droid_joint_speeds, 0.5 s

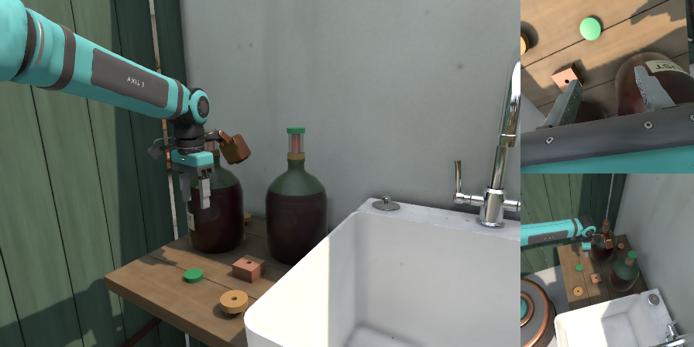R joints -3 -4 110 0 74 22, 607 28 185, 1 0 -100, 32 95 0, 68. Base. Camera -7 -453 446, 87 43 -25, 43 -90 -3

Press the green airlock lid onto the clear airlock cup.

[0.03, -0.01, 0.39, 0.00, -0.38, 0.13, 0.38, 0.000, 0.000, 0.000]
